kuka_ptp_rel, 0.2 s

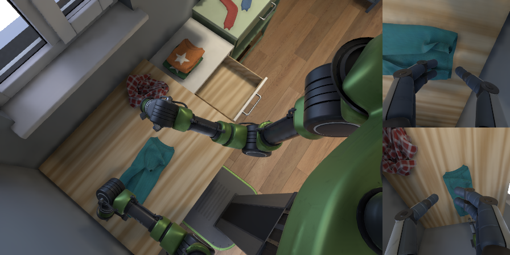R joints -28 1 116 -22 -81 -143, 486 -48 1022, 4 7 -100, -98 20 -3, 30, tips 0 -24 146, 12 23 147, -12 23 147. L joints 4 -6 93 -38 -89 -88, 414 310 840, -1 -3 -100, -8 100 -3, 34, tips 0 26 146, 12 -25 147, -12 -25 146. Torso joints 754. Base. Camera 210 106 1918, 15 -24 -96, -79 -61 3

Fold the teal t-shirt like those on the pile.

R: GRIP(29.9)
L: PTP_REL {A1 -0.02, A2 0.68, A3 -4.27, A4 -0.16, A5 2.80, A6 2.25}
L: GRIP(34.3)
